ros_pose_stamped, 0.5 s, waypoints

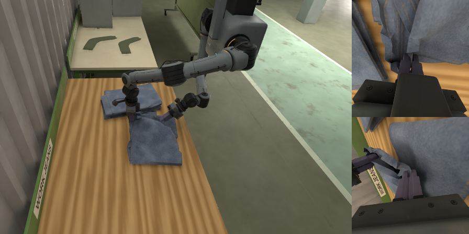R 353 102 863, 77 6 -64, -64 -7 -77, 4. L 533 95 877, -3 -9 -100, 15 98 -9, 7. Base. Camera 592 1172 1810, -22 -74 -64, -97 19 12
right_pose: {position: {x: 0.3533, y: 0.1023, z: 0.8628}, orientation: {x: -0.672, y: 0.608, z: -0.291, w: 0.308}}
right_gripper: {position: 0.0044}
left_pose: {position: {x: 0.5331, y: 0.0952, z: 0.8769}, orientation: {x: -0.076, y: -0.996, z: 0.045, w: 0.014}}
left_gripper: {position: 0.0073}
base: {forward: 0.0000, left: 0.0000, turn_left: 0.000}

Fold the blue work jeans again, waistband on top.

right_pose: {position: {x: 0.3454, y: 0.1052, z: 0.8581}, orientation: {x: -0.667, y: 0.623, z: -0.279, w: 0.299}}
right_gripper: {position: 0.0000}
left_pose: {position: {x: 0.5407, y: 0.0934, z: 0.8735}, orientation: {x: -0.069, y: -0.996, z: 0.047, w: 0.001}}
left_gripper: {position: 0.0063}
